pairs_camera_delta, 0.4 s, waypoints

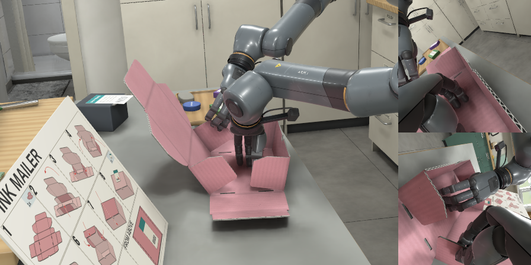R 47 -23 1385, -50 82 27, 2 33 -94, 0, tips 17 38 123, 24 53 125, 6 53 124, -13 47 119. L 123 76 1279, 7 93 35, -3 35 -94, 52, tips 17 -15 123, 27 -84 124, 6 -84 124, -16 -85 121. Base. Camera 1321, -7 -94 -35

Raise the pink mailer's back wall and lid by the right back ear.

R: position x=+20 y=+26 z=-1 rotation rx=+1.0 ry=+13.0 rz=+0.0 thumb thumb_x=+2 thumb_y=+19 thumb_z=-8 index index_x=-1 index_y=-10 index_z=-4 middle middle_x=+0 middle_y=-4 middle_z=-2 ring ring_x=+0 ring_y=+2 ring_z=+2 | L: position x=+1 y=+16 z=+0 rotation rx=-0.8 ry=-0.2 rz=-0.4 grip=+6 thumb thumb_x=+0 thumb_y=+6 thumb_z=+1 index index_x=+0 index_y=+0 index_z=+0 middle middle_x=+0 middle_y=+0 middle_z=+1 ring ring_x=+0 ring_y=+0 ring_z=+0 | base forward=+0 left=+0 turn_left=+0.0
